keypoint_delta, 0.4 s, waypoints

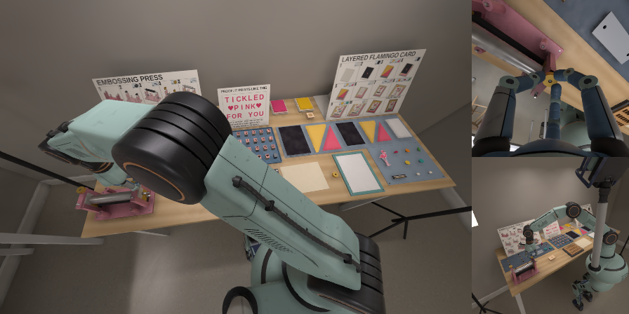R -366 560 197, 0 100 -2, 97 0 24, 16, tips 0 -17 146, 16 5 146, -5 14 143. Base. Camera 694, 0 88 48, 100 0 0

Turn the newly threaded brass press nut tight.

R499500501482499502518499499t501536474i458480461m522466470 B500500500
